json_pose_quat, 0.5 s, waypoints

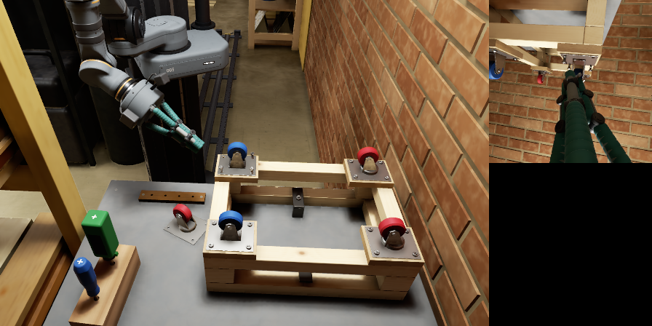R 528 -65 213, 59 60 -55, -73 11 -67, 7. Base. Camera 1233 -269 775, -69 33 -65, 42 91 1
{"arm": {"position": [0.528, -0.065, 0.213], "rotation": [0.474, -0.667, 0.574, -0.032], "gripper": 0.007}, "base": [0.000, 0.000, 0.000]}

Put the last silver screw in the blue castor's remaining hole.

{"arm": {"position": [0.534, -0.040, 0.196], "rotation": [0.569, -0.664, 0.441, -0.202]}}
